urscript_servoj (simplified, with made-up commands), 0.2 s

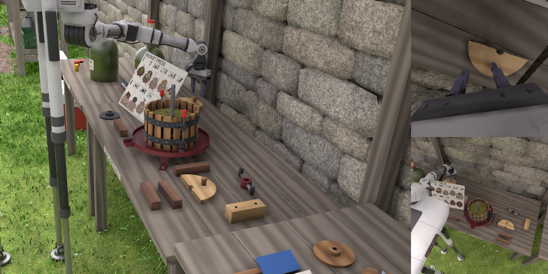R joints -49 84 100 65 91 79 130, 847 179 90, 0 -1 -100, -56 83 0, 50. Torso joints 669. Base. Camera -86 -1823 794, 41 82 -40, 91 -42 7
servoj([-0.8588, 1.4660, 1.7448, 1.1385, 1.5865, 1.3704, 2.2608])
rq_move(138)
set_torso([0.669])
set_base([0.000, 0.000, 0.0000])

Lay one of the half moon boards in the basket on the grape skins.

servoj([-0.8582, 1.4669, 1.7454, 1.1414, 1.5877, 1.3707, 2.2572])
set_base([0.002, 0.026, 0.0001])
